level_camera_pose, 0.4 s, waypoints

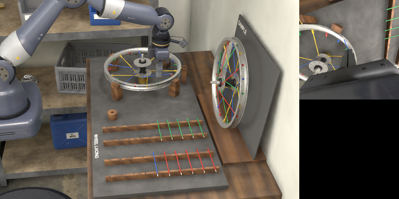R 33 894 1504, -5 100 -1, 16 -1 -99, 1. Base. Camera 1036, 0 56 83, 100 0 0
R508723626495600499516499401001 B500500500

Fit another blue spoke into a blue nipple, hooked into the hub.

R512728656494600497553501415000
